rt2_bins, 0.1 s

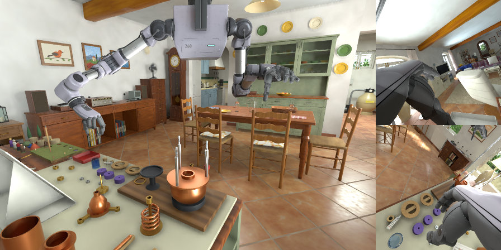R 309 -520 226, -2 -4 -100, 14 99 -4, 54, tips 15 12 124, 24 81 125, 5 81 125, -11 40 66, -27 37 59. L 457 249 426, 66 -26 -71, -75 -13 -65, 96, tips 15 12 123, 26 -105 124, 5 -106 125, -16 -106 122, -40 -102 103. Base. Camera 1142 -49 467, -97 -2 -25, -2 100 -1

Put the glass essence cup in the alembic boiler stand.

0 121 121 117 130 127 108 112 128 128 128 128 128 128 128 128 128 128 128 128 128 128 128 128 128 128 128 128 128 0 128 128 128 128 128 128 128 128 128 128 128 128 128 128 128 128 128 128
